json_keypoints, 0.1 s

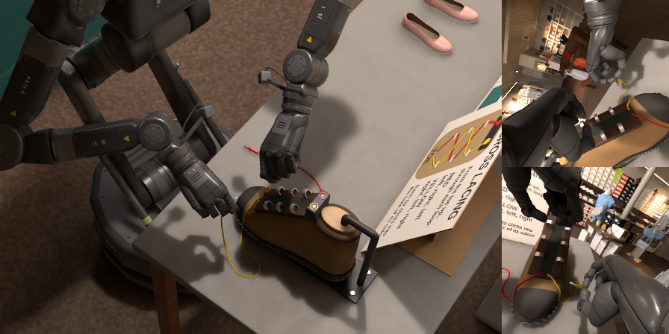R 432 -208 109, 32 22 -92, 94 -17 28, 0, tips 18 38 106, 20 52 108, 6 45 63, -10 43 56, -22 42 51. L 491 -107 188, 47 -11 -88, -6 99 -16, 6, tips 17 -32 106, 18 -62 108, 6 -43 74, -10 -40 66, -21 -39 60. Base. Camera 1059 -810 1591, -38 40 -84, 69 72 3
{"right": {"points": [393.5, -234.1, 219.4, 422.1, -206.2, 105.8, 441.0, -209.7, 111.5], "thumb": [18.0, 37.9, 106.5], "index": [20.4, 52.5, 108.5], "middle": [6.4, 45.4, 62.8], "ring": [-10.4, 42.7, 55.9], "little": [-22.2, 42.2, 51.0]}, "left": {"points": [435.1, -93.1, 292.9, 490.4, -94.3, 185.7, 491.9, -119.5, 189.8], "thumb": [17.5, -32.0, 106.4], "index": [18.1, -61.7, 107.8], "middle": [6.2, -43.4, 74.2], "ring": [-9.8, -39.9, 66.3], "little": [-21.2, -39.3, 59.8]}, "base": [0.0, 0.0, 0.000]}

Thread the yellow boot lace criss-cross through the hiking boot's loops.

{"right": {"points": [392.8, -233.9, 213.9, 422.3, -191.7, 105.1, 440.9, -199.5, 109.0], "thumb": [19.0, 42.9, 103.5], "index": [20.4, 47.5, 104.5], "middle": [6.4, 44.6, 63.5], "ring": [-10.6, 42.8, 55.7], "little": [-21.8, 42.3, 51.0]}, "left": {"points": [434.7, -96.1, 288.8, 490.1, -97.2, 181.6, 491.6, -122.6, 185.7], "thumb": [17.5, -31.9, 106.4], "index": [18.0, -61.3, 108.1], "middle": [6.1, -44.1, 74.3], "ring": [-9.8, -40.0, 65.6], "little": [-21.0, -39.3, 60.2]}, "base": [-0.3, 0.0, 0.000]}
